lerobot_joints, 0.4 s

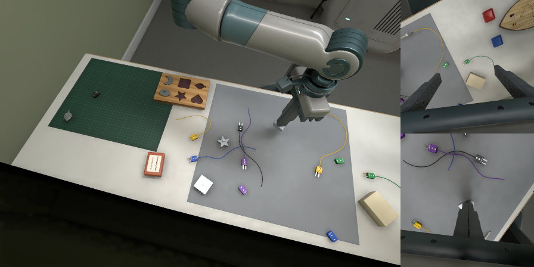R joints 87 32 -85 122 -91 94 147, 488 -103 844, 0 0 -100, -84 -54 0, 0. L joints 85 42 -59 124 -78 115 -97, 480 206 970, 0 0 -100, 0 100 0, 128. Torso joints 584. Base. Camera 864 -200 1359, -38 -18 -91, -48 88 3
{"right_j1.pos": 86.8, "right_j2.pos": 31.9, "right_j3.pos": -85.1, "right_j4.pos": 121.8, "right_j5.pos": -90.7, "right_j6.pos": 94.3, "right_j7.pos": 146.9, "right_grip.pos": 0, "left_j1.pos": 84.7, "left_j2.pos": 41.6, "left_j3.pos": -59.4, "left_j4.pos": 123.5, "left_j5.pos": -77.9, "left_j6.pos": 114.6, "left_j7.pos": -96.6, "left_grip.pos": 100, "t1.pos": 584.2, "forward.pos": 0.0, "left.pos": 0.0, "turn_left.pos": 0.0}

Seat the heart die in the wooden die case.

{"right_j1.pos": 88.1, "right_j2.pos": 38.5, "right_j3.pos": -84.1, "right_j4.pos": 123.0, "right_j5.pos": -88.6, "right_j6.pos": 94.6, "right_j7.pos": 116.2, "right_grip.pos": 0, "left_j1.pos": 84.2, "left_j2.pos": 41.7, "left_j3.pos": -59.5, "left_j4.pos": 123.7, "left_j5.pos": -78.4, "left_j6.pos": 114.4, "left_j7.pos": -96.7, "left_grip.pos": 100, "t1.pos": 588.3, "forward.pos": 0.0, "left.pos": 0.0, "turn_left.pos": 0.0}
